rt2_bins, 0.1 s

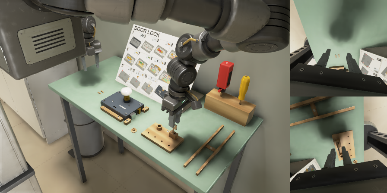R 381 -279 88, 0 5 -100, -100 0 0, 21. L 414 244 113, 0 0 -100, 94 -33 0, 51. Base. Camera -173 -649 659, 60 56 -57, 68 -74 0

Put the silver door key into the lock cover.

0 128 128 126 128 128 128 207 128 128 128 128 128 128 136 128 128 128
